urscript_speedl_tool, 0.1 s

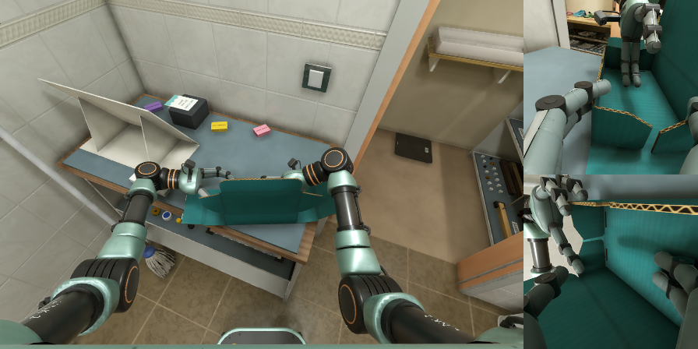R 0 586 379, -84 53 -8, 53 85 6, 90, tips 0 -54 145, 12 53 147, -12 53 147. L -99 584 424, 98 17 3, 3 -2 -100, 87, tips 0 88 137, 12 -8 146, -12 -24 151. Base. Head 0 52. Camera 658, 0 79 62, 100 0 0

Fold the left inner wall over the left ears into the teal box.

speedl(in_tool([-0.005, -0.002, -0.003, 0.00, 0.00, 0.00]), a=5) # right
rq_move(21) # right
set_thumb([0.000, 0.000, 0.000]) # right
set_index([0.000, 0.000, 0.000]) # right
set_middle([0.000, 0.000, 0.000]) # right
speedl(in_tool([-0.040, 0.007, 0.009, -0.03, 0.04, -0.11]), a=5) # left
rq_move(108) # left
set_thumb([0.000, 0.000, 0.000]) # left
set_index([0.000, 0.000, 0.000]) # left
set_middle([0.000, 0.000, 0.000]) # left
set_base([0.000, 0.000, 0.00])
set_head([0.00, 0.00])
